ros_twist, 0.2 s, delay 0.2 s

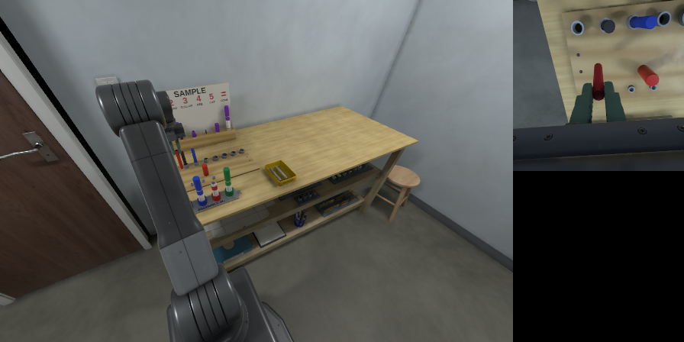R 705 -37 986, 0 0 -100, -2 -100 0, 14. Base. Camera -92 -39 1471, 67 -35 -65, -46 -89 0

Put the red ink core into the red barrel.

twist: {linear: {x: -0.199, y: -0.092, z: 0.062}, angular: {x: 0.00, y: 0.00, z: 0.00}}
gripper: {position: 0.011}
cmd_vel: {linear: {x: 0.000, y: 0.000}, angular: {z: 0.00}}
